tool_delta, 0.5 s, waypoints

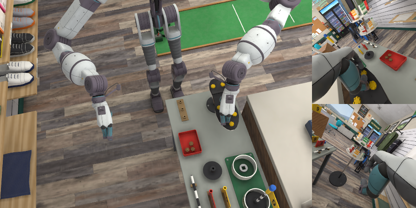R -323 1263 532, 2 93 -37, 16 -37 -91, 13, tips 24 35 134, 26 82 136, 9 54 93. L 222 1317 634, -2 100 -3, 11 3 99, 13, tips 24 -35 133, 26 -82 135, 9 -54 92. Base. Camera 2255, -7 88 48, 100 8 0

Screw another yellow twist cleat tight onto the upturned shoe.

R500500501500500500501t500500500i500499500m500500500 L499501502501495398501t500500500m500500499 B500500500
